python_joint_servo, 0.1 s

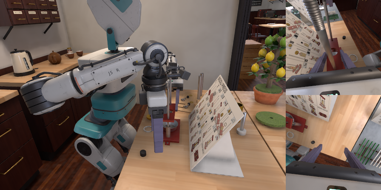R joints 134 70 -114 102 108 -105 10, 401 -395 223, 0 0 -100, 36 -93 0, 96. L joints 75 50 -82 129 86 -42 -7, 367 -26 125, 10 -78 -61, -99 -13 0, 58. Torso joints 236. Base. Camera 531 -834 571, -33 85 -41, 94 33 -6
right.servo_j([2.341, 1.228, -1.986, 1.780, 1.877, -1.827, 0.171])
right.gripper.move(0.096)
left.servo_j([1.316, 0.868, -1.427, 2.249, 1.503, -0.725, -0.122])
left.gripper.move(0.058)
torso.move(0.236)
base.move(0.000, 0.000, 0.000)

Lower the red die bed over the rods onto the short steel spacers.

right.servo_j([2.341, 1.230, -1.986, 1.783, 1.876, -1.826, 0.171])
left.servo_j([1.263, 0.873, -1.470, 2.235, 1.447, -0.676, -0.150])
left.gripper.move(0.045)
torso.move(0.237)
